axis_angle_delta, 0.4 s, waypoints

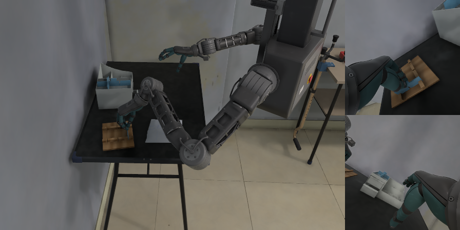R 585 17 927, 46 44 -77, 61 48 63, 96, tips 15 -12 123, 21 106 124, 4 106 125, -13 107 122. L 512 447 835, -1 11 -99, -68 -73 -7, 0, tips 16 -41 124, 23 -53 126, 5 -54 125, -13 -48 121. Base. Camera -271 1228 1737, 45 -65 -61, -82 -58 2

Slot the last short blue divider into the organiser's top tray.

right position: 0.0 0.0 0.0
left position: 0.8 -0.6 6.6; rotation: -0.24 -0.51 -0.83 0.1; thumb: 0.2 -2.0 -0.9; index: -0.4 1.5 -0.7; middle: 0.0 0.6 -0.2; ring: 0.0 0.0 0.0
base: 0.0 0.0 0.0
